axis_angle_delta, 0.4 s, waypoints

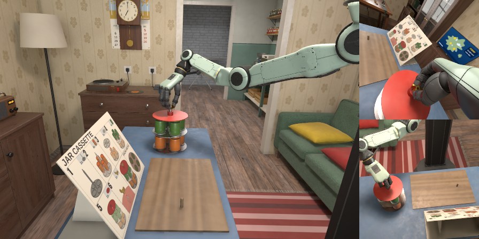R 643 -448 237, 0 0 -100, 80 59 0, 11, tips 19 40 148, 31 71 150, 8 71 150, -13 52 67. Base. Camera 599 692 563, 0 -94 -33, -100 -1 2

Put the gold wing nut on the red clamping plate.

position: 0.0 0.0 -0.6; rotation: -0.78 -0.46 -0.42 0.1; gripper: 0.0; thumb: 0.1 1.3 -0.4; index: -0.1 -0.7 -0.2; middle: 0.0 -0.6 -0.3; ring: 0.0 0.0 0.0
base: 0.0 0.0 0.0
